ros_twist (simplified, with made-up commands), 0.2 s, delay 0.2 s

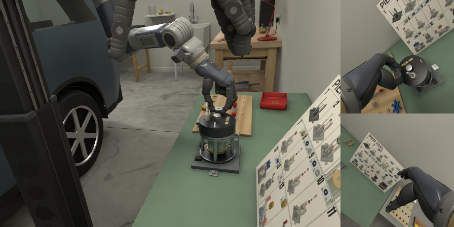R 368 -393 1248, 0 0 -100, 100 0 0, 96, tips 15 -12 123, 21 106 124, 4 106 125, -13 107 122, -28 104 102. L 449 21 993, -1 0 -100, -97 23 1, 17, tips 16 -30 124, 24 -61 125, 6 -62 125, -9 -40 58, -21 -40 53. Base. Camera 387 -644 1288, -11 90 -42, 99 8 -8

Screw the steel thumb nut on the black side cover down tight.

right_twist: {linear: {x: 0.002, y: 0.003, z: 0.001}, angular: {x: 0.00, y: 0.00, z: 0.00}}
right_gripper: {position: 0.096}
right_thumb: {thumb_x: 0.000, thumb_y: 0.000, thumb_z: 0.000}
right_index: {index_x: 0.000, index_y: 0.000, index_z: 0.000}
right_middle: {middle_x: 0.000, middle_y: 0.000, middle_z: 0.000}
right_ring: {ring_x: 0.000, ring_y: 0.000, ring_z: 0.000}
right_little: {little_x: 0.000, little_y: 0.000, little_z: 0.000}
left_twist: {linear: {x: -0.005, y: 0.004, z: -0.003}, angular: {x: 0.00, y: 0.00, z: -1.66}}
left_gripper: {position: 0.001}
left_thumb: {thumb_x: -0.006, thumb_y: -0.006, thumb_z: -0.002}
left_index: {index_x: 0.000, index_y: 0.000, index_z: 0.000}
left_middle: {middle_x: 0.000, middle_y: 0.000, middle_z: 0.000}
left_ring: {ring_x: 0.000, ring_y: 0.000, ring_z: 0.000}
left_little: {little_x: 0.000, little_y: 0.000, little_z: 0.000}
cmd_vel: {linear: {x: 0.000, y: 0.000}, angular: {z: 0.00}}
